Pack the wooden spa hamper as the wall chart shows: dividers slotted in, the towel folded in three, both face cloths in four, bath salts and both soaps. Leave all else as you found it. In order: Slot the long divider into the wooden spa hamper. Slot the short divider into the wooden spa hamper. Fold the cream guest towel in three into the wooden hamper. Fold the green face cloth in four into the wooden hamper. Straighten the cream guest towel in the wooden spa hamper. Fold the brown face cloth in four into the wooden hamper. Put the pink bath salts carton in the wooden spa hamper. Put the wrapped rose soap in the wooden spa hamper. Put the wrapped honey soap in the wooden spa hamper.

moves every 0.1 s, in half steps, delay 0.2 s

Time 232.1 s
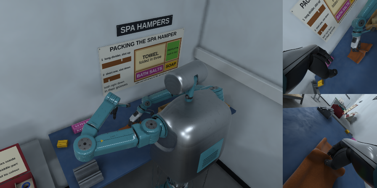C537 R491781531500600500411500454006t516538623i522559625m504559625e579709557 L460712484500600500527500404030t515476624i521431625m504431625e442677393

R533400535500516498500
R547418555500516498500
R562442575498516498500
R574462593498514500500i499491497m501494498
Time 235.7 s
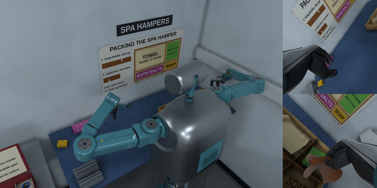C537 R652746605501600500444501583005t510537623i522556625m504558626e679677519 L460712484500600500527500404030t515476624i521431625m504431625e442677393

hold
hold
hold
hold
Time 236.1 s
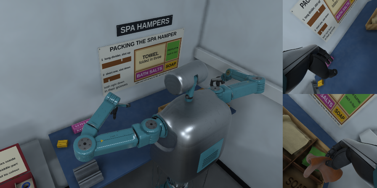C537 R652746605501600500444501583005t510537623i522556625m504558626e679677519 L460712484500600500527500404030t515476624i521431625m504431625e442677393

hold
hold
hold
hold
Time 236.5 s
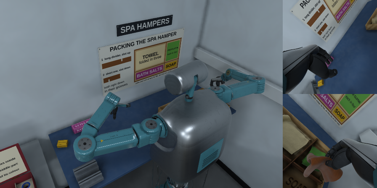C537 R652746605501600500444501583005t510537623i522556625m504558626e679677519 L460712484500600500527500404030t515476624i521431625m504431625e442677393

hold
hold
hold
hold
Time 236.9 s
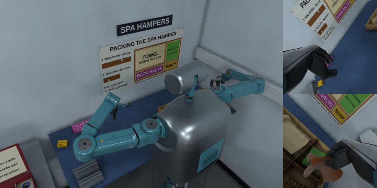C537 R652746605501600500444501583005t510537623i522556625m504558626e679677519 L460712484500600500527500404030t515476624i521431625m504431625e442677393

hold
hold
hold
hold
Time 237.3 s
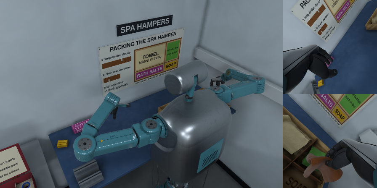C537 R652746605501600500444501583005t510537623i522556625m504558626e679677519 L460712484500600500527500404030t515476624i521431625m504431625e442677393

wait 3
L507504507502504498500
L518512517504510499500
L532524533508518499500
L546532549514524498500
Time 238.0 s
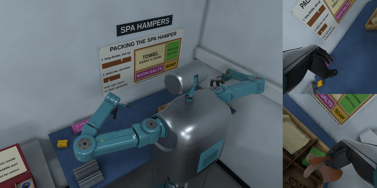C537 R652746605501600500444501583005t510537623i522556625m504558626e679677519 L461713485500600501525501403030t515476624i521431625m504431625e441678394

L560542563519530497500
L569550572523536495500
L572552579525540495500
L574554579525540495500
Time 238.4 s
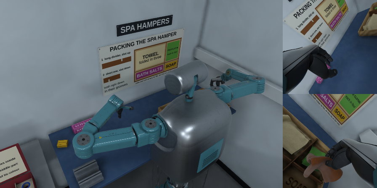C537 R652746605501600500444501583005t510537623i522556625m504558626e679677519 L472721496503599511506511401030t515476624i521431625m504431625e438681404

L574554579525540495500e491540578
L574554579525540495500e497544580
L572552579525538495500e504548583
L570552577525538495500e510546584
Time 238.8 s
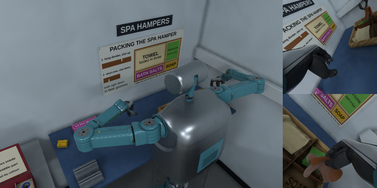C537 R652746605501600500444501583005t510537623i522556625m504558626e679677519 L488732514512596526478528406030t515476624i521431625m504431625e436690420

L563548569523534497500
L552540560518528499500
L537528542512520498500
L521516525508512499500
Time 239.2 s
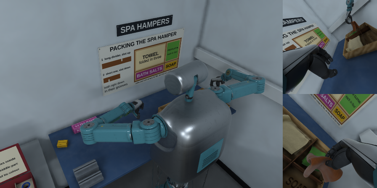C537 R652746605501600500444501583005t510537623i522556625m504558626e679677519 L503742529523591536456542421030t515476624i521431625m504431625e439698437

L509506511
L501502504502502500500
hold
hold
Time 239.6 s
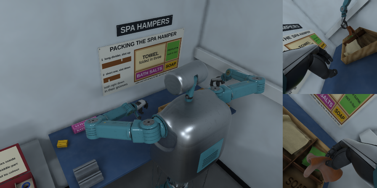C537 R652746605501600500444501583005t510537623i522556625m504558626e679677519 L508745534526589538450546427030t515476624i521431625m504431625e440698442

R493500509
R485502520
R477504531
R473506537
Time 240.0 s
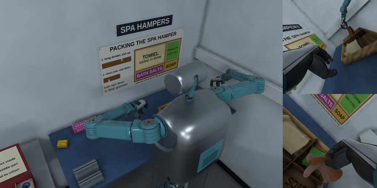C537 R651746606501600500444501583005t510537623i522556625m504558626e679677521 L507745534527588538450547427030t515476624i521431625m504431625e440698442

R477518531
R487530518
R500534498
R513532482
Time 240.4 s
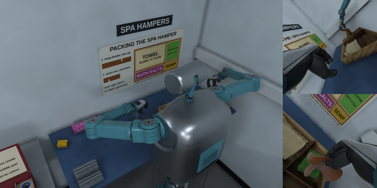C537 R646749613501600500444501583005t510537623i522556625m504558626e675679528 L507745534527588538450547427030t515476624i521431625m504431625e440698442

R520528471
R518526472
R503530496
R484534524
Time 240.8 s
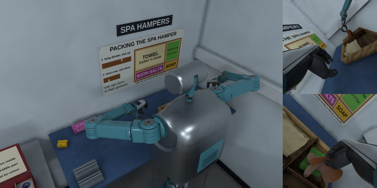C537 R649755609501600500444501583005t510537623i522556625m504558626e677679526 L507745534527588538450547427030t515476624i521431625m504431625e440698442

R472540544
R467542550
R465542550
R467544546
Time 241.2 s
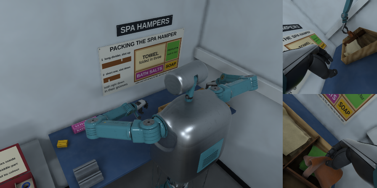C537 R645763615501600500444501583005t510537623i522556625m504558626e671682536 L507745534527588538450547427030t515476624i521431625m504431625e440698442

R474544539
R481542532
R484540524
R487538520t506515495
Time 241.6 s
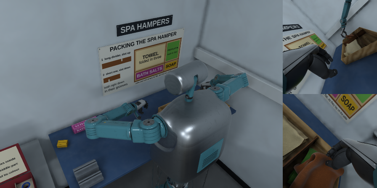C537 R639772624501600500444501583005t510537623i522556625m504558626e662687547 L507745534527588538450547427030t515476624i521431625m504431625e440698442

R490532515
R492524511
Rt506508498i499498499m500497498
R500502502500500500500t505494500i499508500m500506499
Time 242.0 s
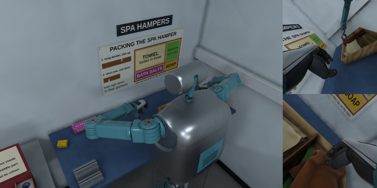C537 R637780628501600500444501583005t510537623i522556625m504559626e656691551 L507745534527588538450547427030t515476624i521431625m504431625e440698442

Rt505486501i499515500m500512499
Rt503484501i500514500m500512499
Rt501488501
Rt500495500i500503500m500503500
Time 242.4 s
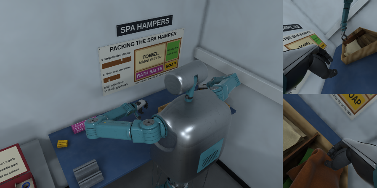C537 R636781628501600500444501583023t515529624i521567625m504567625e656691552 L507745534527588538450547427030t515476624i521431625m504431625e440698442

Rt500499500
hold
hold
R500496500
R500492500
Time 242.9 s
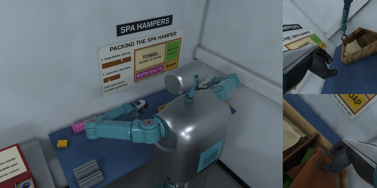C537 R636781628501600500444501583036t515522624i521572625m504572625e656691552 L507745534527588538450547427030t515476624i521431625m504431625e440698442

R500484500
R500466500
R500448500
R500440500
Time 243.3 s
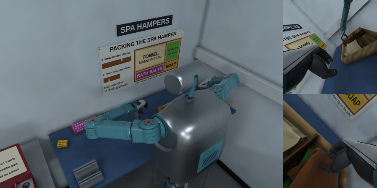C537 R636778628501600500444501583036t515522624i521572625m504572625e658689550 L507745534527588538450547427030t515476624i521431625m504431625e440698442

R500440500
R500452500
R500468500
R500486500
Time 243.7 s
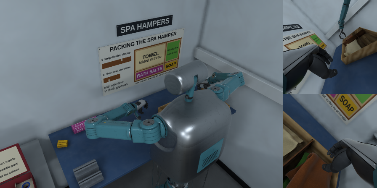C537 R636766628501600500444501583036t515522624i521572625m504572625e662685546 L507745534527588538450547427030t515476624i521431625m504431625e440698442

hold
hold
R509506493 L490492488496494499500
R520514485 L477482475492488501500
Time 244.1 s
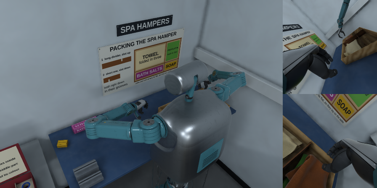C537 R636763628501600500444501583036t515522624i521572625m504572625e663685546 L507745534527588538450547427030t515476624i521431625m504431625e440698442

R536522475 L463472458490480503500
R543530468 L453466447486474502500
R545534468 L448462442484472502500
R538538473 L448460442483472504500
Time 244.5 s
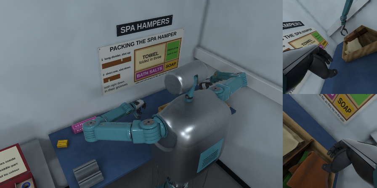C537 R642766624501600500444501583036t515522624i521572625m504572625e666685543 L501741527522591535458542419030t515476624i521431625m504431625e438697431

R527542482 L447462444481472503500
R514544490 L447462444481470503500
R507540495 L448462442482470501500
R503534496 L448460442484472502500
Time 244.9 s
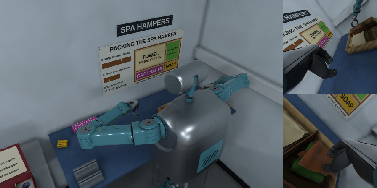C537 R648775619501600500444501583036t515522624i521572625m504572625e665686543 L489733515513595527476530408030t515476624i521431625m504431625e436690417

R500522498 L447460444481472503500
R496512499 L447460444481472503500
R492504497 L445462444481472503500
R487502492 L445462444481472503500
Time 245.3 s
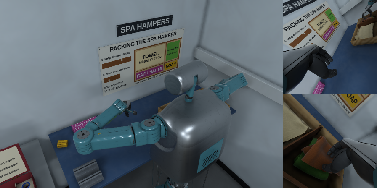C537 R649781619501600500444501583035t515522624i521572625m504572625e663688545 L478724502506598517496517402030t515476624i521431625m504431625e438683405

R485500490 L445460444484472502500
R487498490 L447462446484472502500
R491492493 L458470456486478502500
R494484497 L470478469490484503500
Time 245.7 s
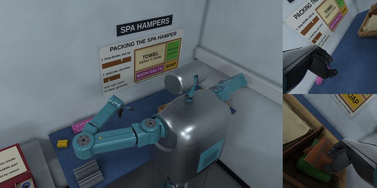C537 R646781617501600500444501583035t515522624i521572625m504572625e664687544 L466716490502600506517506402030t515476624i521431625m504431625e441679395

R496466499 L484488486494492501500
R498448500 L495496495
R500438500
R500438500
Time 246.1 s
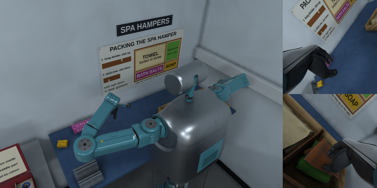C537 R645776616501600500444501583035t515522624i521572625m504572625e668684540 L460712484501600500527500404030t515476624i521431625m504431625e442678393

R500450500
R500466500
R500482500
hold
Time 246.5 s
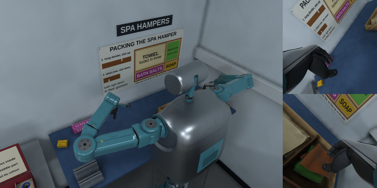C537 R645764616501600500444501583035t515522624i521572625m504572625e671682536 L460712484500600500527500404030t515476624i521431625m504431625e442678393

hold
hold
B501503503
B504512513
B509525527
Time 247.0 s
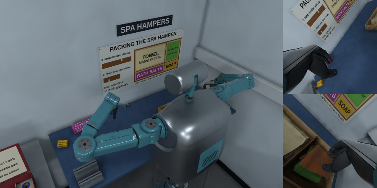C537 R645763616501600500444501583035t515522624i521572625m504572625e671681536 L460712484500600500527500404030t515476624i521431625m504431625e441678392

B513538540
B516548550
B517554557
B518556560
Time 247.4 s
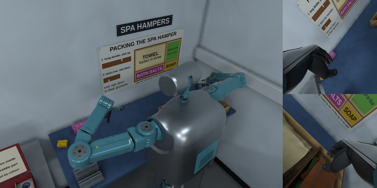C537 R616763619501600500436501577035t515522624i521572625m504572625e645681542 L445712470500600500536499407030t515476624i521431625m504431625e433678373

B517555558
B516551553
B514543546
B511532535
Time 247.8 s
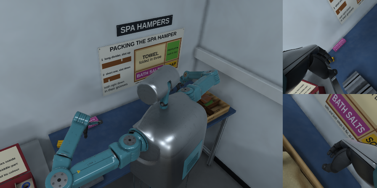C537 R560763616501600500423501564035t515522624i521572625m504572625e603681545 L418713438501600500552500414030t515476624i521431625m504431625e425678341

B506519521
B502507508
hold
hold
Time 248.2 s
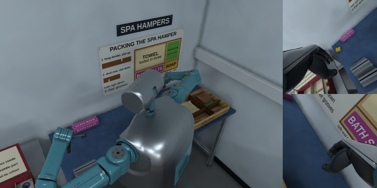C537 R532762610502600500418501557035t515522624i521572625m504572625e586681544 L407713419501600500560500420030t515476624i521431625m504431625e423678328

hold
hold
hold
hold
